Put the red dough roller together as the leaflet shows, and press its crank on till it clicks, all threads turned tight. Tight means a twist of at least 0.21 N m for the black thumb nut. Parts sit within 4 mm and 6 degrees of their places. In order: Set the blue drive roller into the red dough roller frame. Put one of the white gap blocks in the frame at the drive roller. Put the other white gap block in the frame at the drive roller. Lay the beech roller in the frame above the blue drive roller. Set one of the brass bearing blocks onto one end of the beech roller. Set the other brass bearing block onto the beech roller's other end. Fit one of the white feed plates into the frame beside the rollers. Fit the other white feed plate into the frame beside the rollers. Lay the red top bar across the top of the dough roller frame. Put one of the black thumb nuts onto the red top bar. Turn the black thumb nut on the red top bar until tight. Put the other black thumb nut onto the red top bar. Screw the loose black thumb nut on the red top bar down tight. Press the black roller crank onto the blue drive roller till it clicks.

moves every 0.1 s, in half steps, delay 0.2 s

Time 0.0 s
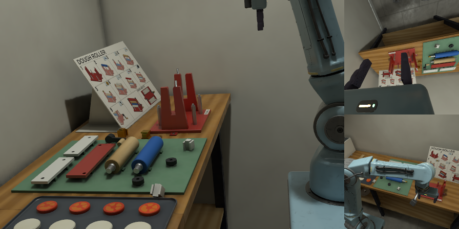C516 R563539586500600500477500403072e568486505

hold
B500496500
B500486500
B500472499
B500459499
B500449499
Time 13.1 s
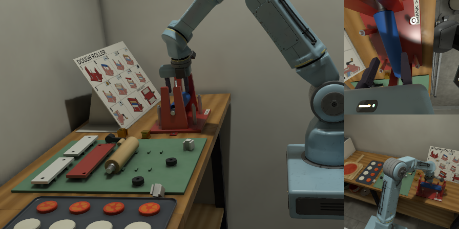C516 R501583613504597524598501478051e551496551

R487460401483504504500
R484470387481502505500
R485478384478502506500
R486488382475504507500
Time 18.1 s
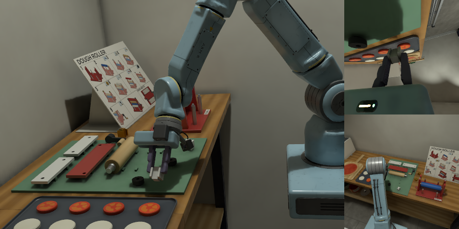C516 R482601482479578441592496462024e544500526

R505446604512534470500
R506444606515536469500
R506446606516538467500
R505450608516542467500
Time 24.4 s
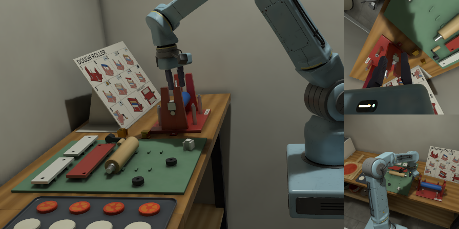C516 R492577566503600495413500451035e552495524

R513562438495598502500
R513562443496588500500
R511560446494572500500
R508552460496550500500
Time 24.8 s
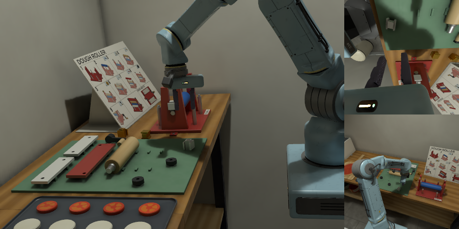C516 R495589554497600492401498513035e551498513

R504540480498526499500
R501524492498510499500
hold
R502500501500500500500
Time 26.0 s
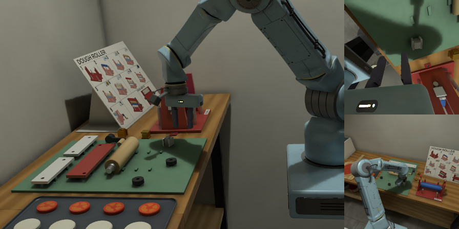C516 R489598552495599491411499545035e541506507

R478514517
R493512501
R497504501
hold
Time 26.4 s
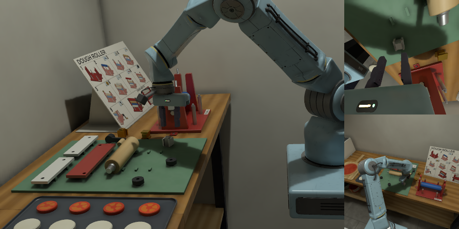C516 R483600556495599490411500546035e535510510

hold
R497514501502500501500
R495526502e482520491
R493536501e475526492
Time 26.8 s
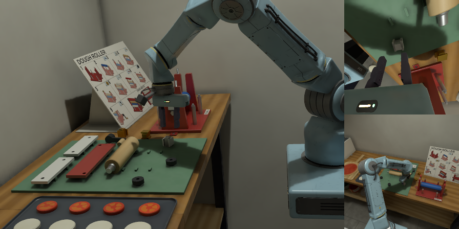C516 R483600557495599491411500546035e535510510

R494538500e477522497
R498534499e484516498
R502526496e490510498
Re496506498
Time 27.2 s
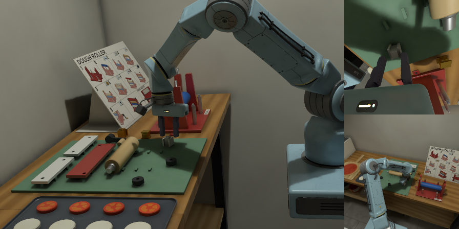C516 R481608557495599491411499546035e530515509

R500504500
R500500500
R500500500501500498481
hold
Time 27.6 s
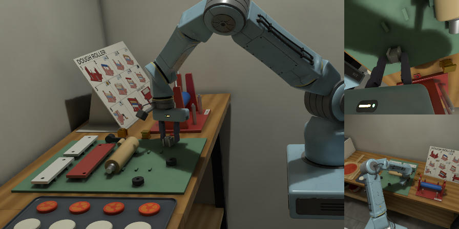C516 R482610556495599491411500546035e529516509

hold
hold
hold
hold
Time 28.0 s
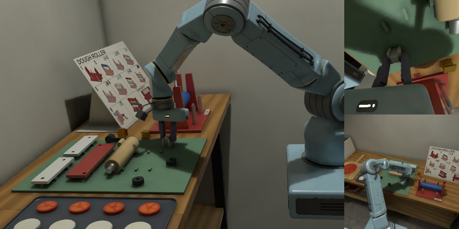C516 R482610556496600491411500546024e529517508

hold
R500500500500500500490
hold
hold
hold
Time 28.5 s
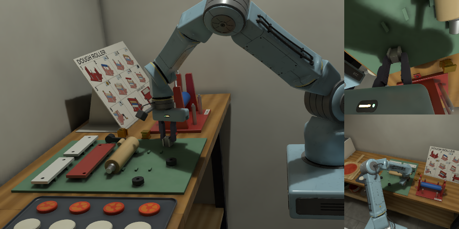C516 R482610556496600491411500546024e529517508

hold
R500478500
R500456504500504500500
R505432519500512500500
R509418536502522501500
R512406550503530499500
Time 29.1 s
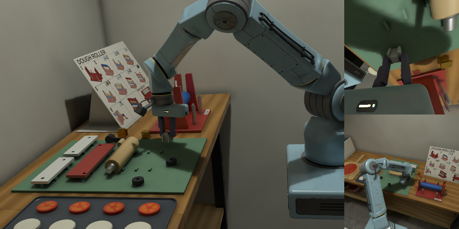C516 R482606557495600492412500547024e531514509

R513404557501534498500
R513406562501538498500
R516408565501542498500
R517418574500544500500
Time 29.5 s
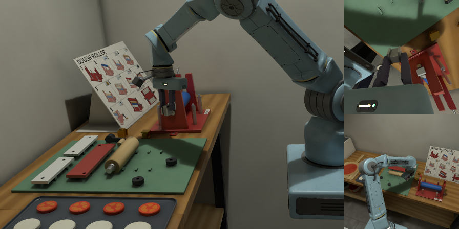C516 R484586567494600494424500564024e537507513

R518430587500546500500
R522450598502546501500e477508545
R524472605502546501500e466518551
R526490610500546500500
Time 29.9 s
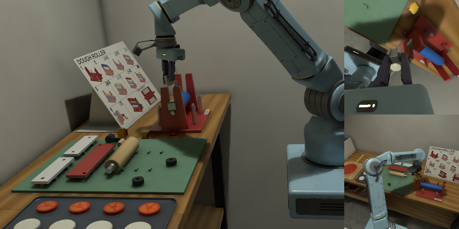C516 R489566586493600496453500588024e537505523

R527502613500544500500
R527508613501542503500
R525510612501542503500
R527510613501538503500
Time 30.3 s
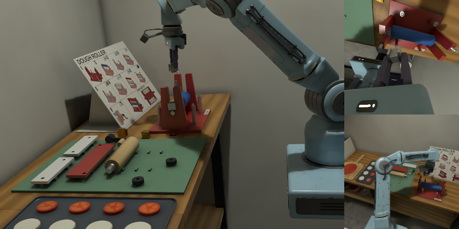C516 R495564610492600499486500599024e529511538

R525512608501534503500
R523512592499526502500
R517516570500518500500
R510524539502510501500
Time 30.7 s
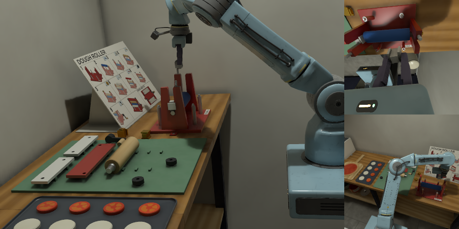C516 R500566635491600502515500599024e525518557

R502530516502504501500e485522509
R501520503
hold
hold
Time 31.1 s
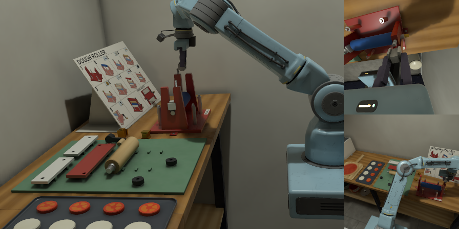C516 R502572642491600503521499598024e523522561

hold
hold
R498504499498502499500
R497510501
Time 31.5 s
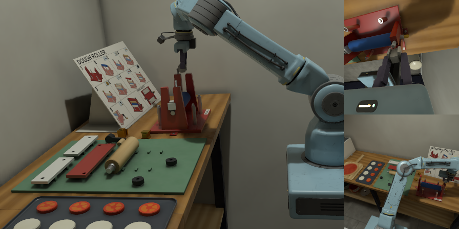C516 R502572642490600503521499598024e523522561

R499512502499500497500
R500510500
R500510500
R500512500
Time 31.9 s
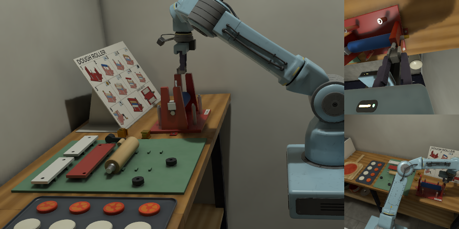C516 R502574642492600502522500598024e522524562

hold
hold
hold
R498522499
